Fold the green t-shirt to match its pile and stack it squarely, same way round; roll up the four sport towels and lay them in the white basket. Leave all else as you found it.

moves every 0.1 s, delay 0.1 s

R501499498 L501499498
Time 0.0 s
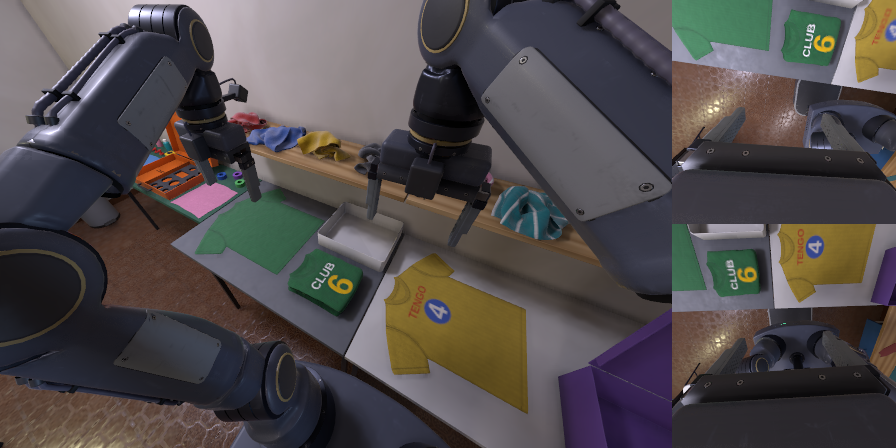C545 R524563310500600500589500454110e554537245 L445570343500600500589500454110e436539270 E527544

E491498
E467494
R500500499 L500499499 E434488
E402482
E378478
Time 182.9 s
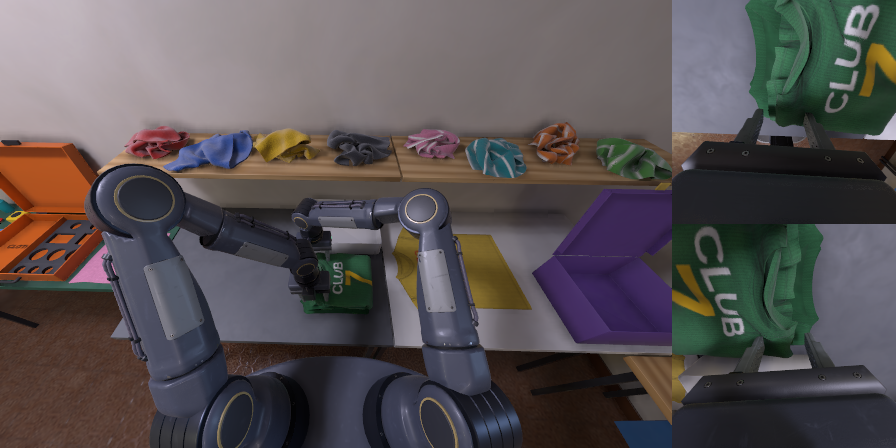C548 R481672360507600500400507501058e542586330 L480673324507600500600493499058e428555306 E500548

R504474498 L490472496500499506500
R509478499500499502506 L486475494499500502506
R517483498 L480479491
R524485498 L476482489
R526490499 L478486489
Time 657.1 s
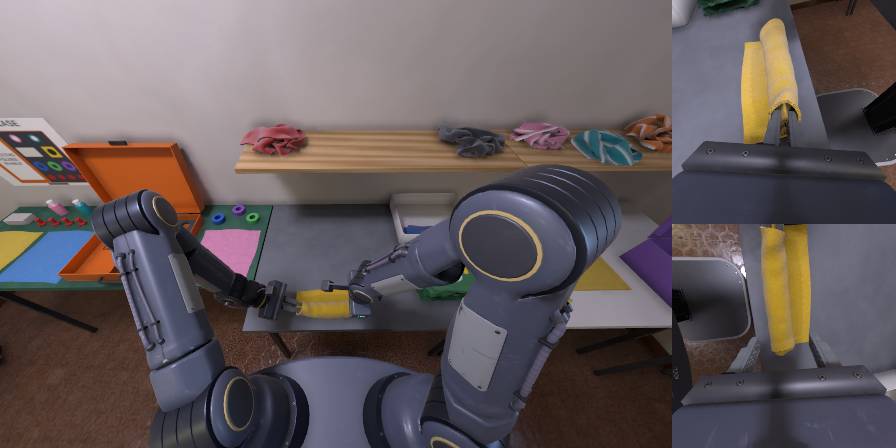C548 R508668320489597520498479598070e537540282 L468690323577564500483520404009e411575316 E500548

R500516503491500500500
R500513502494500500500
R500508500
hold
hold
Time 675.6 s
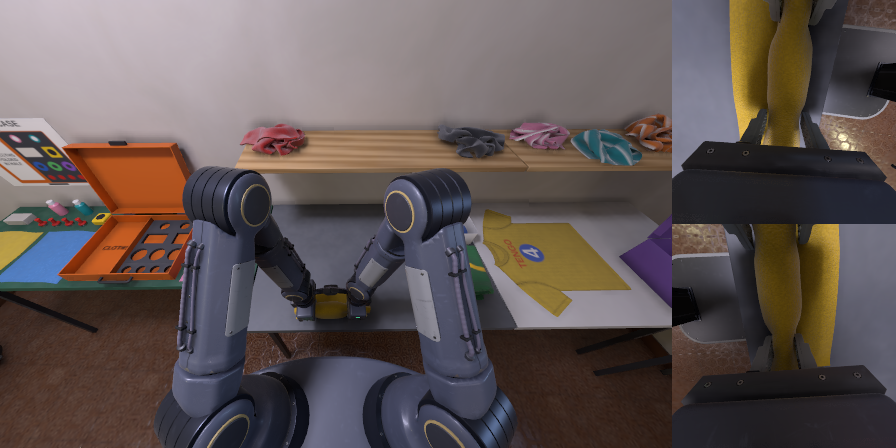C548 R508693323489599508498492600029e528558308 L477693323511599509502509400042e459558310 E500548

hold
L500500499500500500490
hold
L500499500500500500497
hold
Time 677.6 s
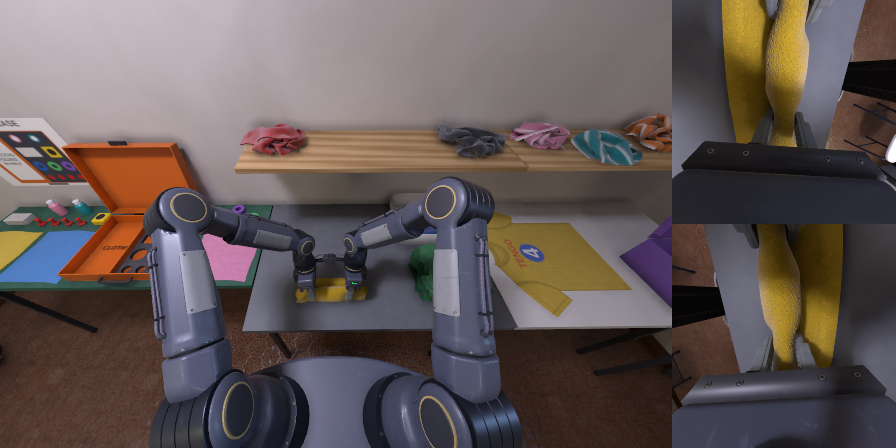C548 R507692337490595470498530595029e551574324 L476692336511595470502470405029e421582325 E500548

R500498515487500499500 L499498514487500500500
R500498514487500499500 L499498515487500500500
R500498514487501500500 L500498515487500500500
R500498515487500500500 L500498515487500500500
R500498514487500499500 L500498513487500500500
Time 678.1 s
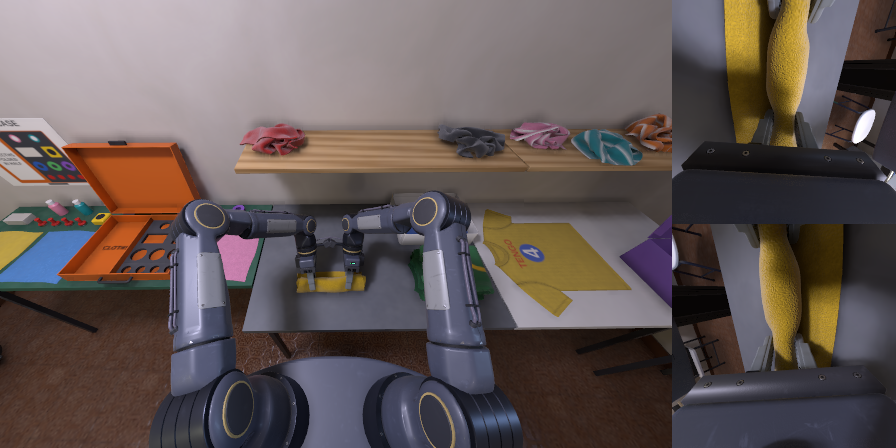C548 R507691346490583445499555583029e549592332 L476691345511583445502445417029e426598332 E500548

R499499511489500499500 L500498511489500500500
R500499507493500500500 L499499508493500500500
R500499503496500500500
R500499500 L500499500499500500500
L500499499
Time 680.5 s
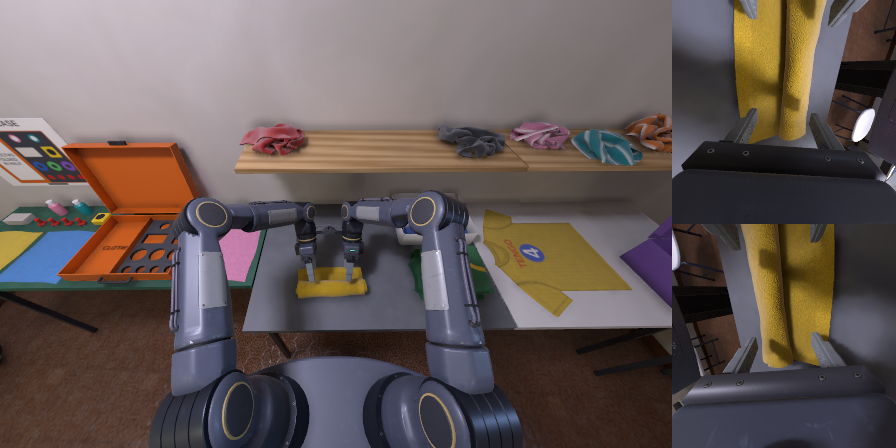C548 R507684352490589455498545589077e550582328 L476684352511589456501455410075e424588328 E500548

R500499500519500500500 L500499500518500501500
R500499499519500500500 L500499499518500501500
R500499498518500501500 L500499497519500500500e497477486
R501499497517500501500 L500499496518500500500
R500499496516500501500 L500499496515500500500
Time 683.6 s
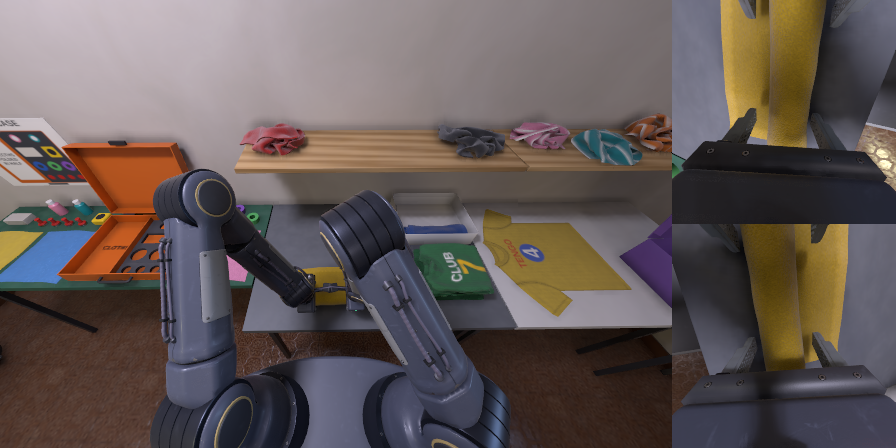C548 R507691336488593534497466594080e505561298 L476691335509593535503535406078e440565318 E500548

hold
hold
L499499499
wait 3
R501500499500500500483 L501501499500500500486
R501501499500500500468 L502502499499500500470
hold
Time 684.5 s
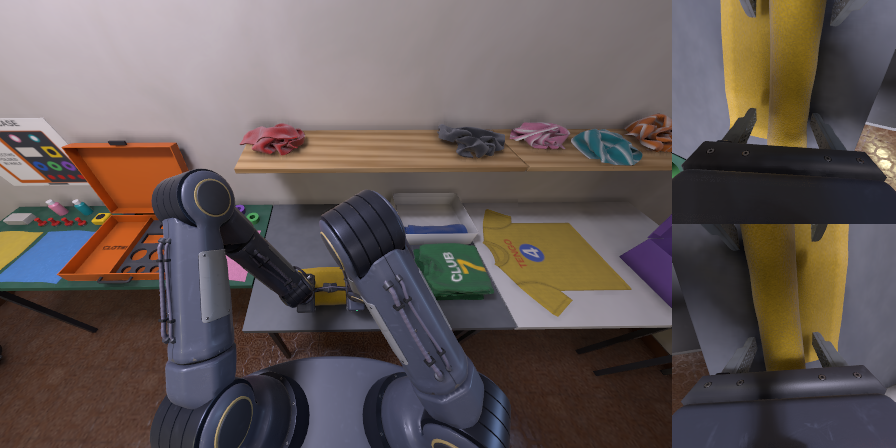C548 R507691336488594533497466594080e505561298 L476692335509593535503534406076e440565318 E500548

R500501499501500500460 L501501499500500501464
R500501498501500500460 L500501498
R500501498500500500473
L500500499
hold
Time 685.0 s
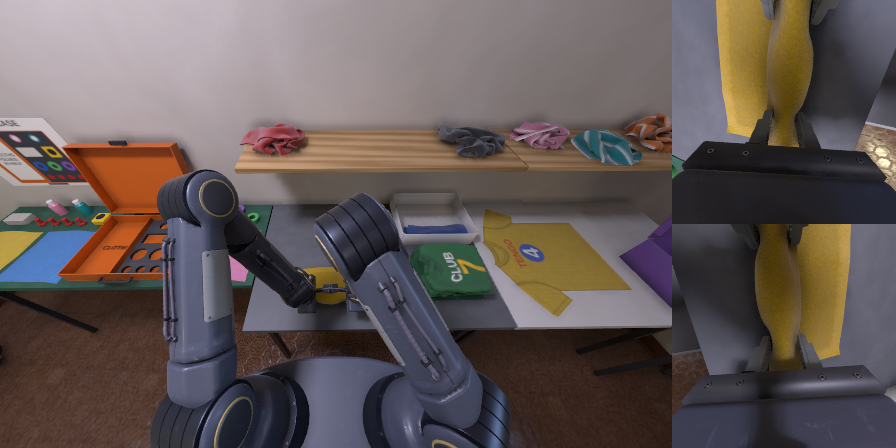C548 R507692336488593534497465594033e503562298 L477692335509594534503534406033e440566319 E500548

hold
R501500499
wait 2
R500500500496500500500 L500500501497500500500
R500500502494500500500 L500500502494500500500
R501500504493500500500 L500500503493500500500
R500500503494500500500 L500499503494500499500
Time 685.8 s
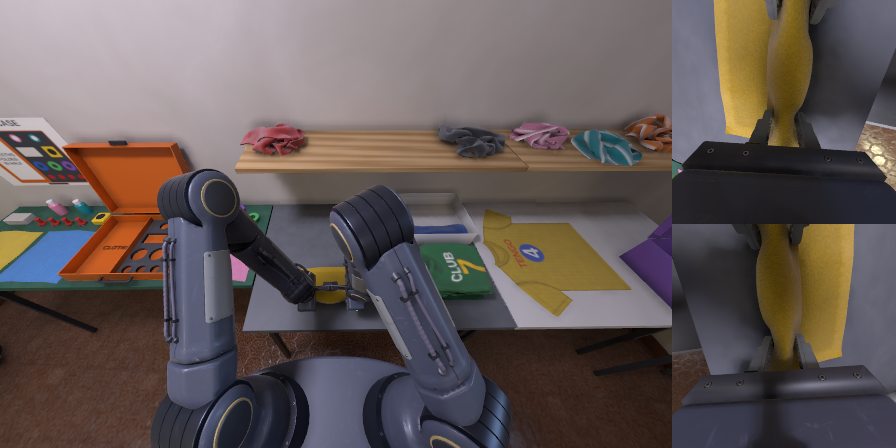C548 R507692336488595529497470595033e510560301 L476692335509595530503530405033e442564318 E500548

R500499504494500500500 L499499502494500500500e521491492
R500499503494500500500 L498500501493500501500e522493493
R501499503494500500500 L502499503494500500500e514497497
R500499504493500499500 L502500506494500499500
R500499505491500499500e549513522 L501500506491500499500
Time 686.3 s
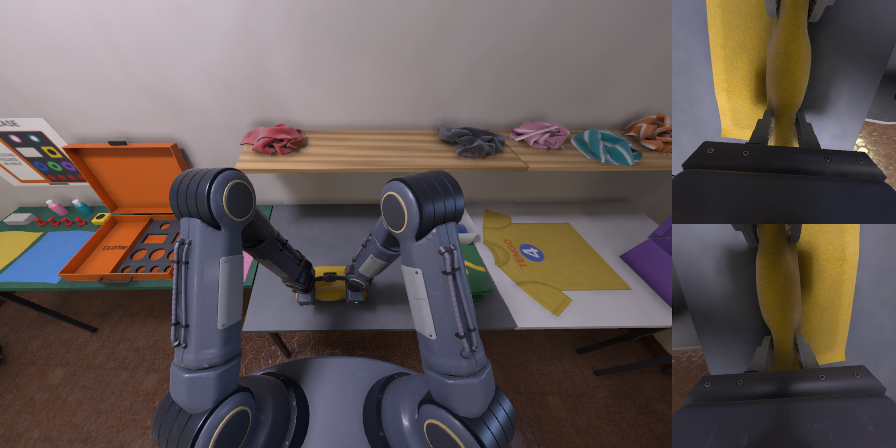C548 R507692338489598518497482598033e529560311 L476692337509598518503518402033e451560314 E500548

R499500507489500499500e551519522 L498499506488500499500
R500499508487500500500e543522519 L499498506487500499500
R500499506485500500500 L500499505485500499500
R501499506484500500500 L501499506485500499500
R500499506485500499500 L500499506485501499500
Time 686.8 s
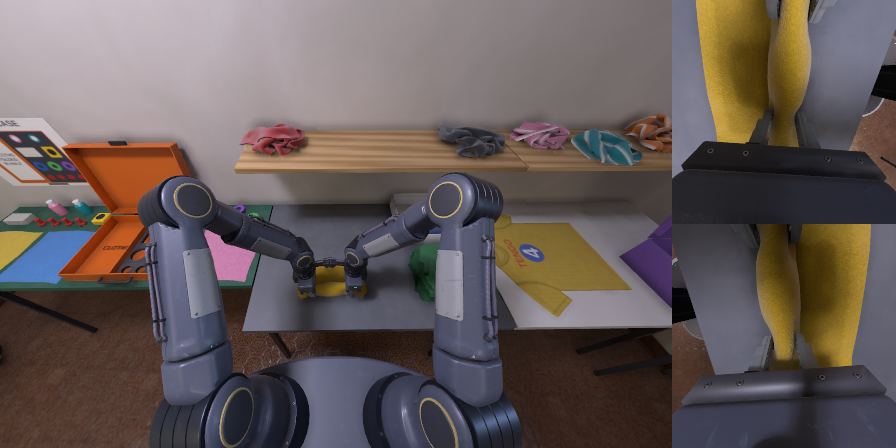C548 R507692342490599493497507600033e554572322 L476692341511599493504493400033e425575322 E500548

R500499506485500499500 L500499506485501499500
R500499506485500500500 L500499506485500499500
R500498506485500500500 L500498507485500500500
R500498506485500499500 L500498507485500500500
R500498506485500499500 L500498506485500499500
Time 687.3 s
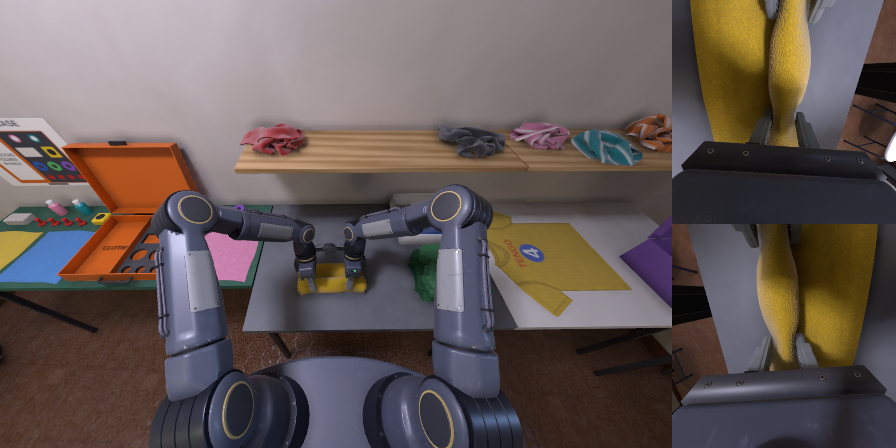C548 R507691346490593465497535594033e556585329 L476691345512593465503465406033e423588328 E500548

R500498506485500499500 L499498506485500499500
R500498507485500499500 L499498506485500499500
R499499507485500499500 L500498506485500500500
R499498506484500500500 L500498507485500500500
R500498506485500500500 L500498507486500500500
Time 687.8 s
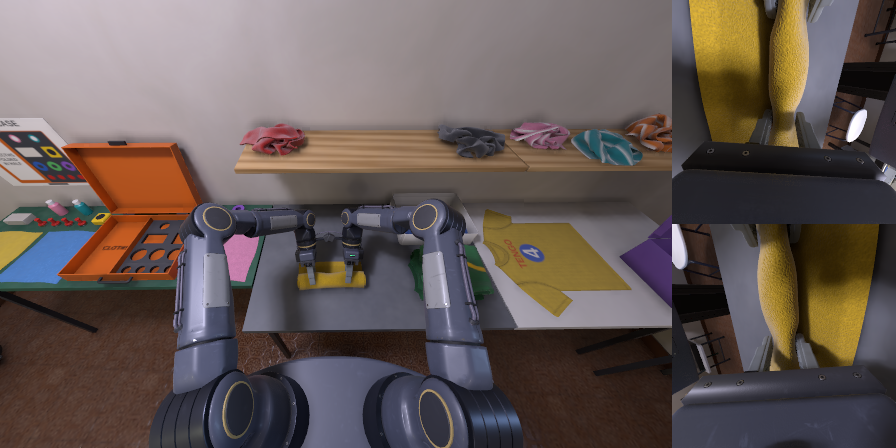C548 R507691350492579440498560580033e550601334 L476690349513579440502440420033e428602333 E500548

R501499505489500499500 L500499505489500500500
R500499502493500499500 L500499502492500500500
R500499500497500500500 L500499500496500500500
R500499499499500500500
hold
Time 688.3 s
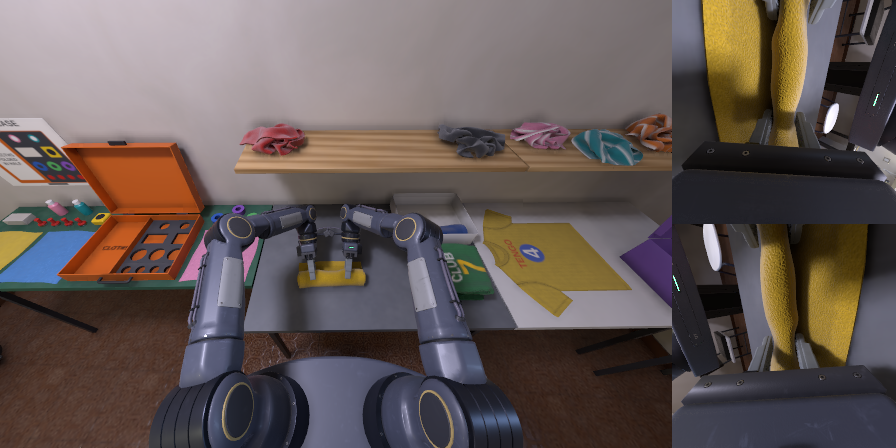C548 R507690352492569428498572570033e546610335 L476690351513569429502428431033e432610335 E500548

hold
R501499499500500500495
L499499499500500500514
L499497497
L500495495501500500524
L501493495
L500493498501500500528
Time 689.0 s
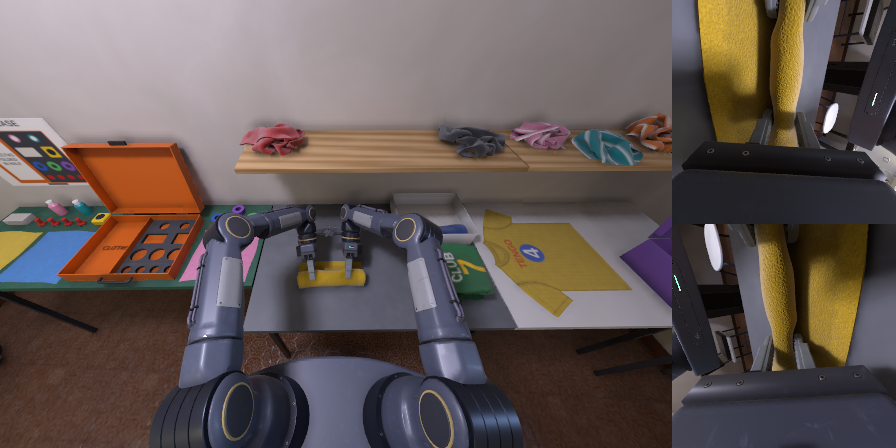C548 R507690352492569428498572569028e546610335 L476689350513569429502428430038e431608335 E500548

L500492503503500500500
L500490506508500501511
L500490505513500501500
L500491502517500501500
L500494502518500500500
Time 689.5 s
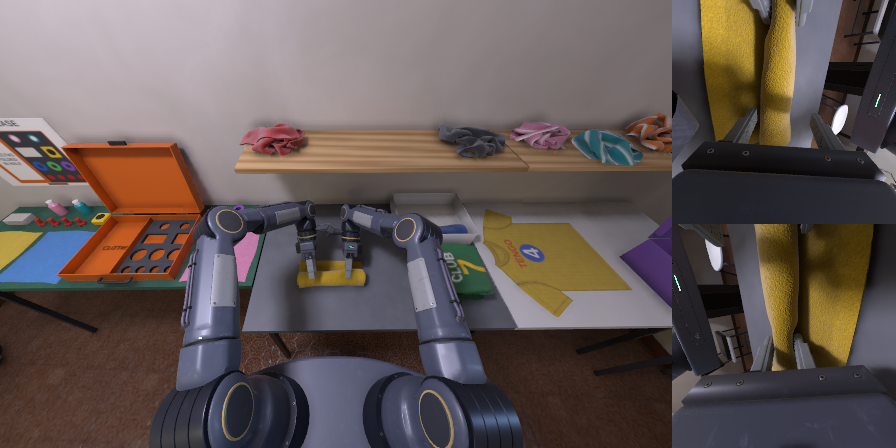C548 R507690352492569428498572569028e546610335 L476685352512577437503437423077e429600333 E500548

L500497502519500500500
L500499501519500501500
L500499498519500501503e491475487
L501500497519500501500
L500500498520500501500
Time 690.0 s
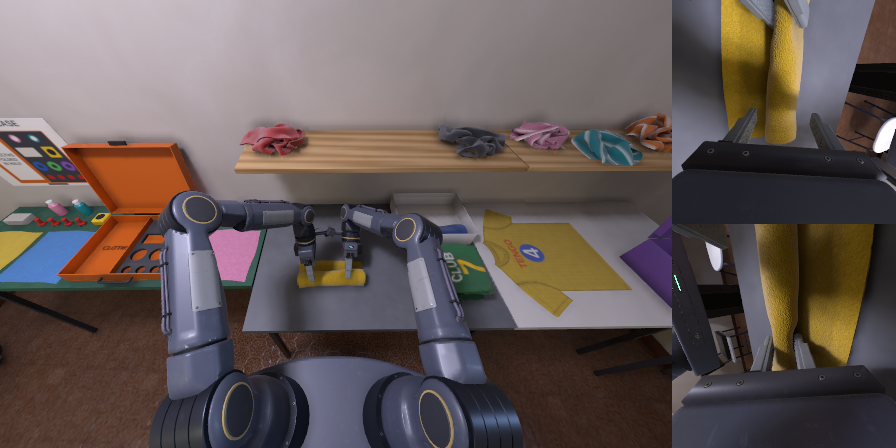C548 R507690352492569428498572569028e546610336 L476684353511595471503471404077e422581324 E500548

L500499497520500501500
L500499496519500501500
L500500496520500501500
L501500496520500501500
L501500497519500500500
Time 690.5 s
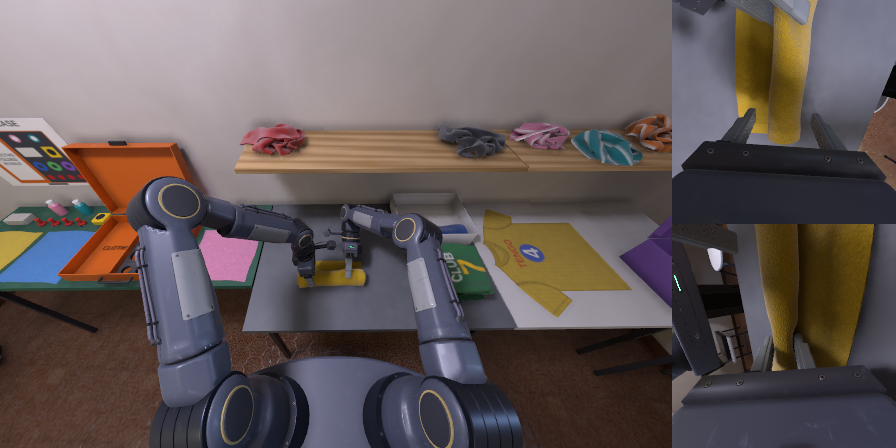C548 R507690352492569428498572569028e546610336 L475684351510599508503508400080e429565316 E500548

L501500498518500500500e544477487
L501501499515500501500e546483489
L500501498510500501500
L499502498508500500500
L499503499509500500500
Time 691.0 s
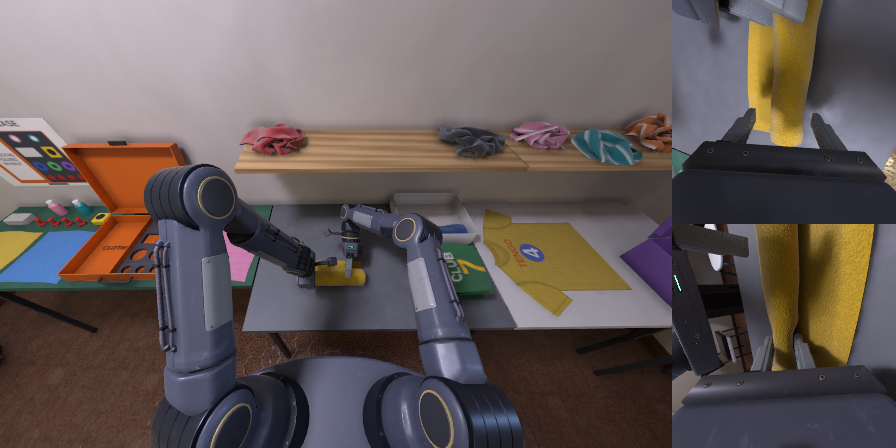C548 R507690352492569428498572569028e546610336 L475684351509594534502534406080e444558312 E500548

L499504501513500501500
L500503502517500501500
L502501502514500499500
L502499501507500499500
L501499500
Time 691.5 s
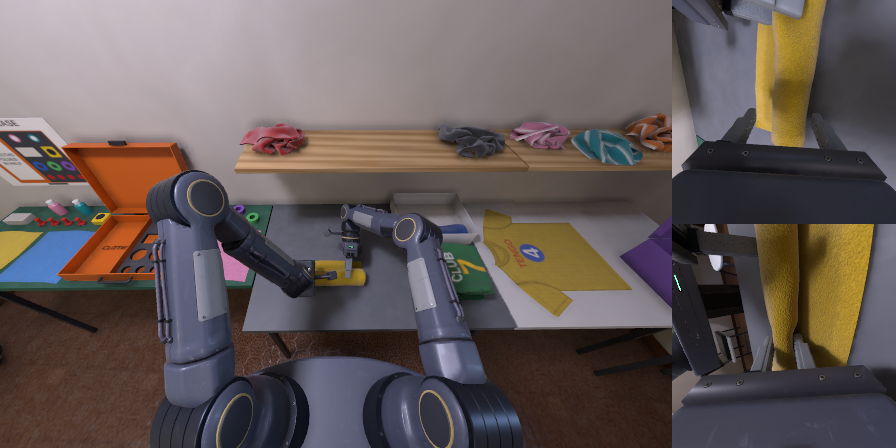C548 R507690352492569428498572569028e546610336 L476686351509584554503554416080e435567319 E500548

hold
L500500499500500500495
L500502500
L500505501500499500486
L500506501
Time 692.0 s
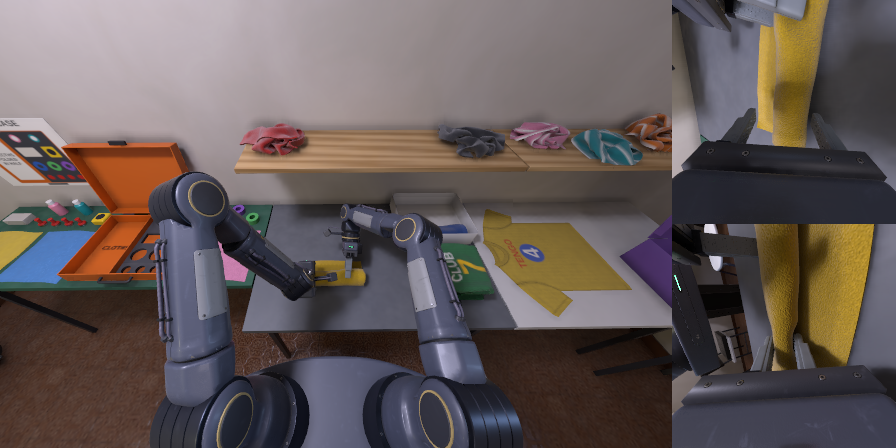C548 R507690352492569428498572569028e546610336 L476687352509583555502555416079e435569320 E500548

L500507502500500500481
L500506502
L500505501500500500487
L500503499
L500503498500500500490
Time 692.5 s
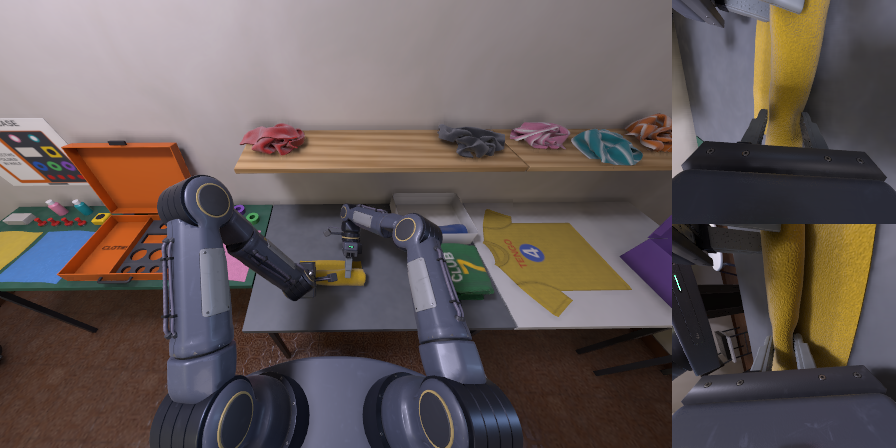C548 R507690352492569428498572569028e546610336 L476690353509583554503554416040e435572322 E500548

L500502498
L500501499500500500497
L500501499
hold
hold
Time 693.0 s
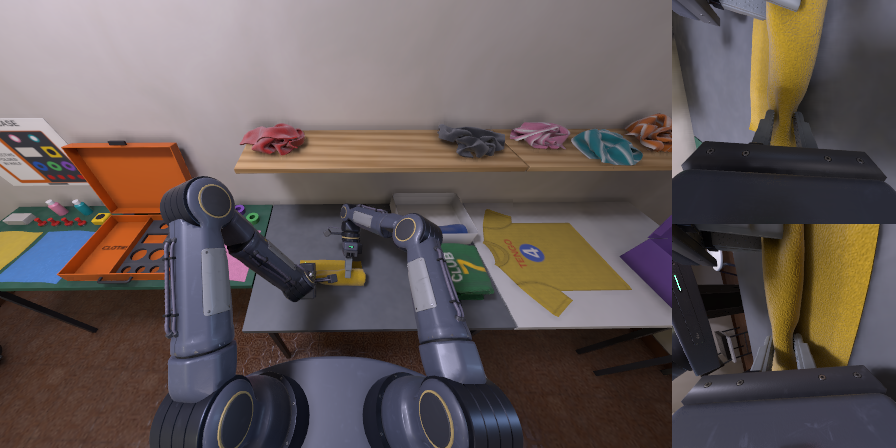C548 R507690352492569428498572569028e546610336 L476691352509583554503554416028e435573323 E500548

R500499499501500500520
R500497497
R500495495500500500529
R500494495
R500493498501500500516
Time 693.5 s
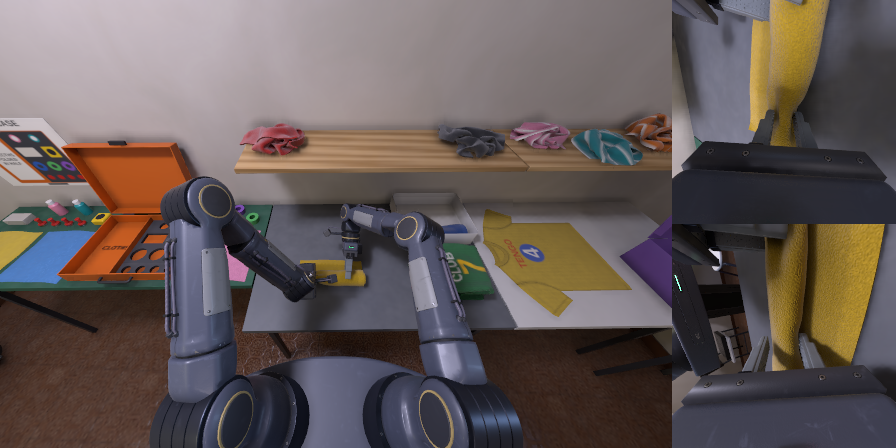C548 R507689351492569428498572569056e547608335 L476691352509583554503554416028e435573323 E500548

R500492503504500500500
R499490506508500500511
R499490504513500500500
R500492501517499501500
R501494501518499501503
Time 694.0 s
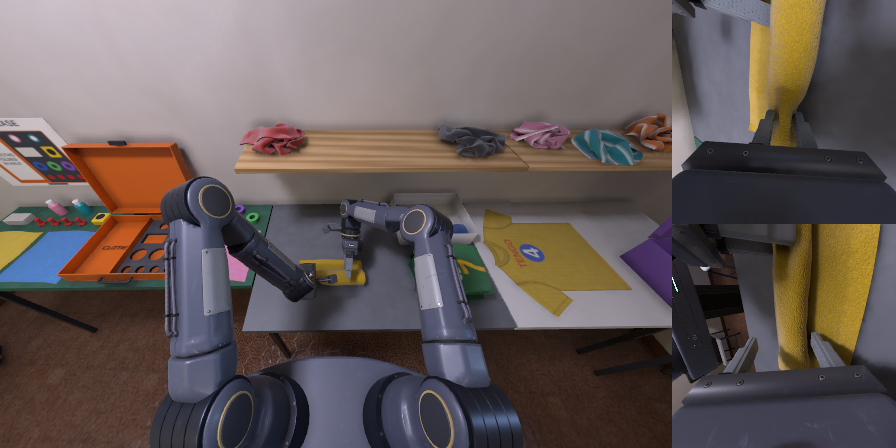C548 R507684353492579439498561579076e551595333 L476691352509583554503554416028e435573323 E500548

R500496502519500501500
R500498500519500501500
R500500498519500501500
R500500498519500501500
R500499498519500501500
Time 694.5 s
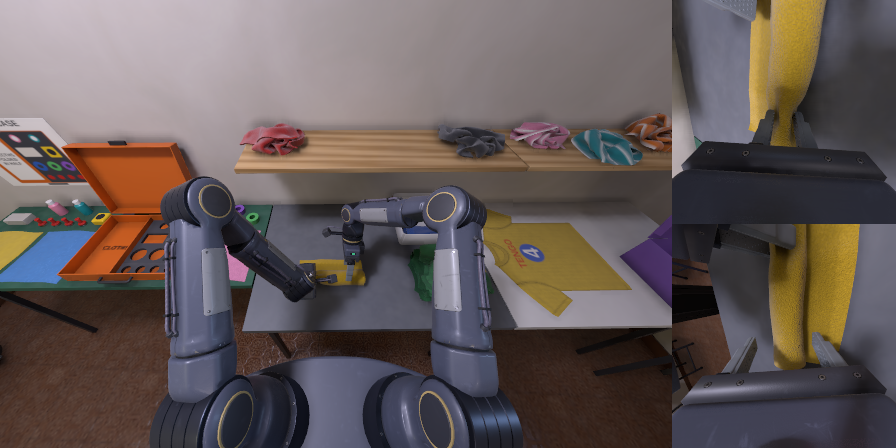C548 R507684353491595471496529596079e556578325 L476691352509583554503554416028e435573323 E500548

R500499497520500501500
R500500496520500501500
R500500496520500501500
R500500497519500501500
R499500497520500501500
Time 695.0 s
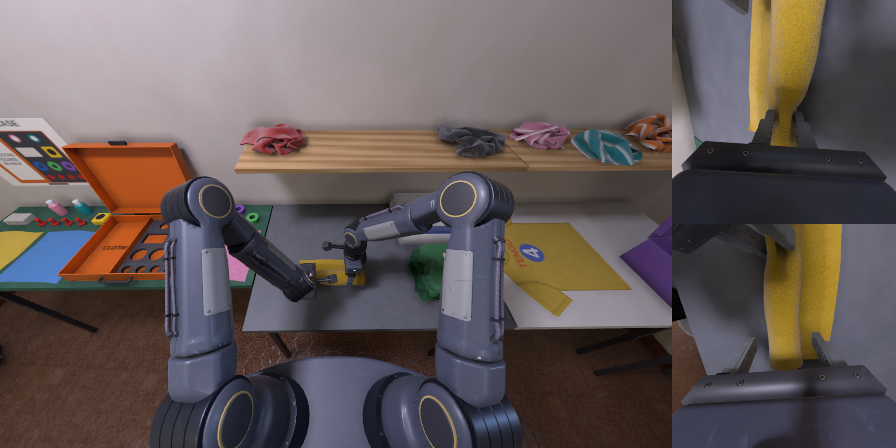C548 R507684352490599507496493600079e550563316 L476691352509583554503554416028e435573323 E500548

R499501497519500501500
R499502497516500501500
R499504497513500501500
R499503499512500500500
R500502501515501500500
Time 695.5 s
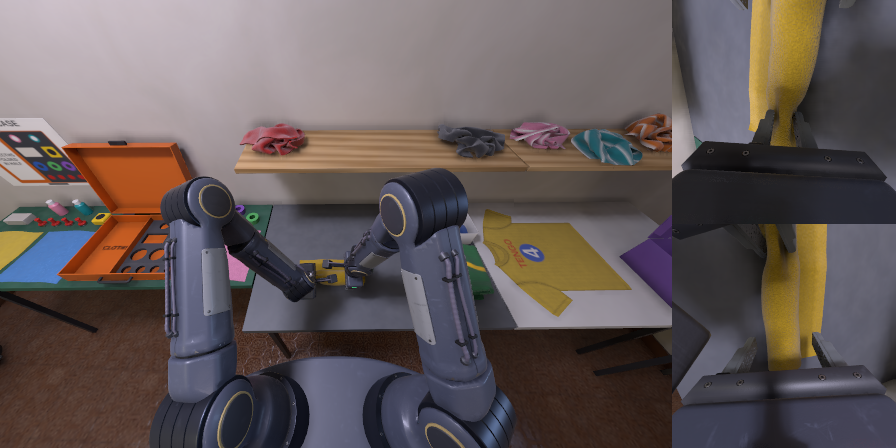C548 R507686351488593536497464593079e511559300 L476691352509583554503554416028e435573323 E500548

R500502503518501501500e416540461
R500499504514500501500
hold
hold
hold
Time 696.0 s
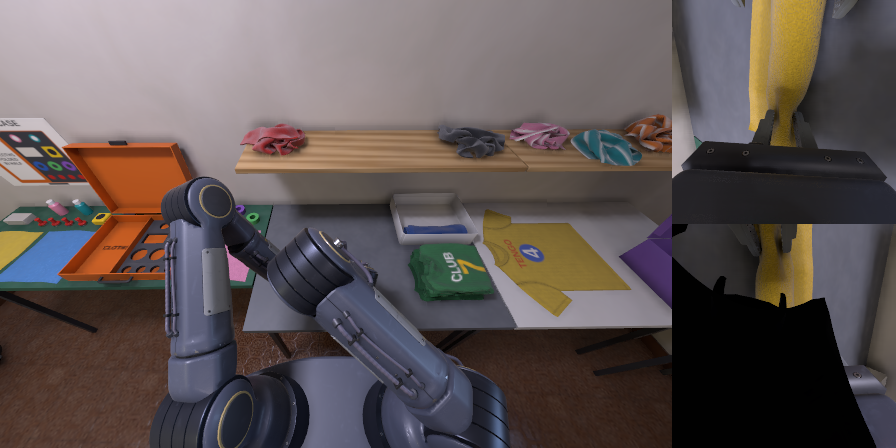C548 R507686352488583554497445584079e488570289 L476692353509583554503554416028e435573323 E500548

R501503501500499499495
R501506504500499500486
R501507504500500500500
R500507503500500500473
R500506501
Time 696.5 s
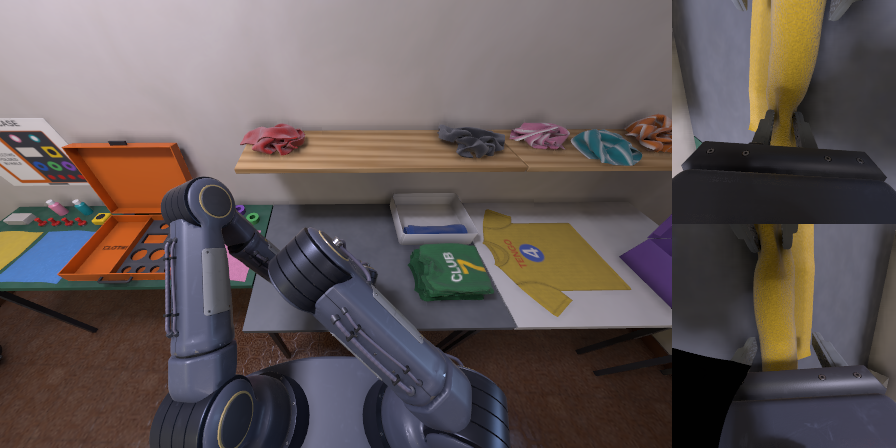C548 R507689354488583554497446584076e487573292 L476692352509583554503554416028e435573323 E500548

R500504500500500500471
R500503499
R501503498500500500490
R501502498501500500490
R501501499501500500497
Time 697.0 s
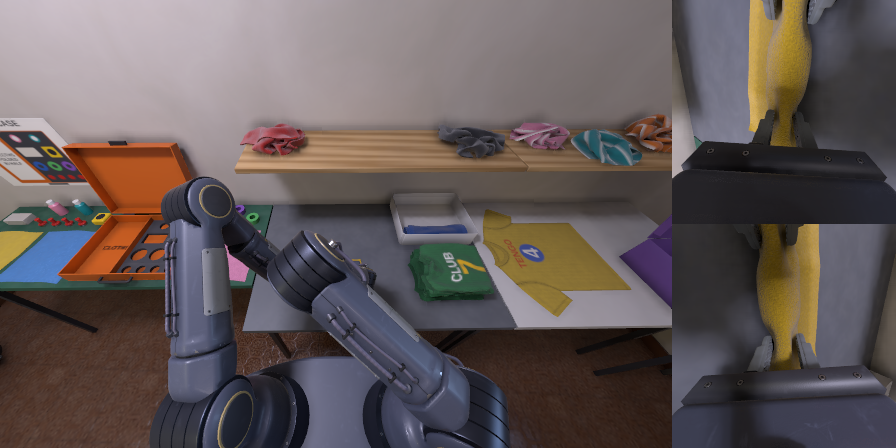C548 R507691354488583554496446584030e485576292 L476692353509583554503554416028e435573323 E500548

R500500499500500500500
hold
hold
R500500499497500500500 L500500499497500500500
R500501499493500500500 L500500500494500500500
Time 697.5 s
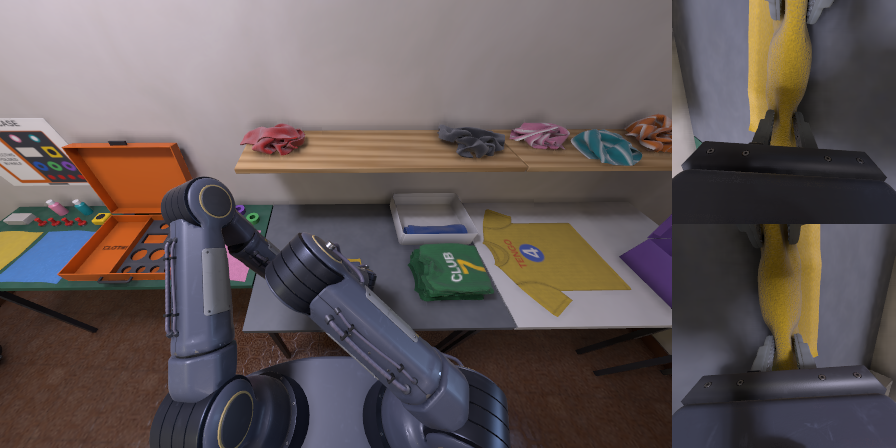C548 R507692354488584553496446584028e487575293 L476692352509584554503554416028e435572323 E500548

R500501499489501500500 L500500500489500500500
R500500499486500500500 L501500500486500500500
R501499499487500500500 L501500499487500500500
R502500500490500500500 L500501498489500500500e527488491
R500500500491500500500 L500500498490500500500e531490491
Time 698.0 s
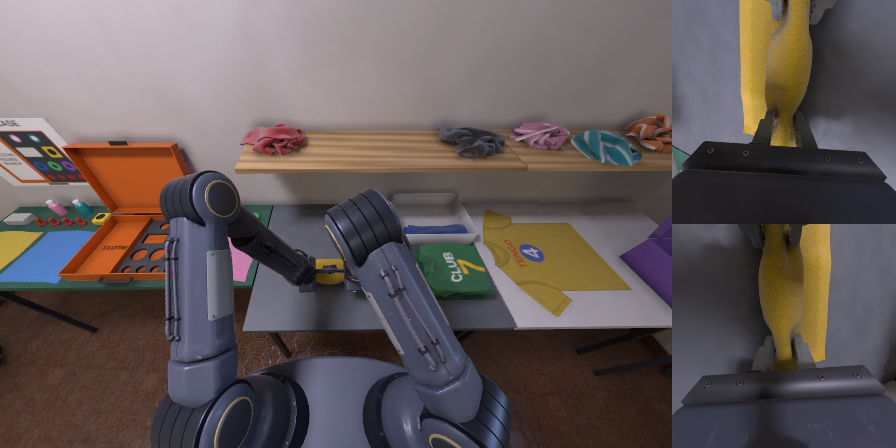C548 R507692353488593535497465594028e516563308 L475692353509593536503536407028e445564318 E500548

R500498501492500500500 L501499501493500500500e524493494
R501498501493500500500 L501499502494500500500e507499500
R500499499494500500500 L500501498493500499500e489504505
R499500499494500500500 L500502497493500499500
R499500499493500500500 L500501498493500500500
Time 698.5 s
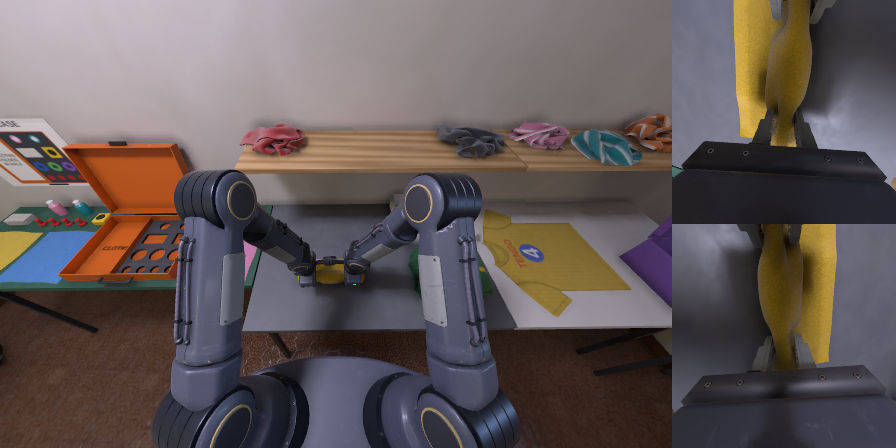C548 R507692354489597522497477597028e543566318 L476692353510597523503523403028e446564317 E500548

R500500499490500499500 L500500499490500500500
R500500499486500499500 L500500499486500499500
R500500499484500500500 L500501499484500499500
R500500499485500500500 L500500498484500499500
R500500499485500500500 L500500498485500500500
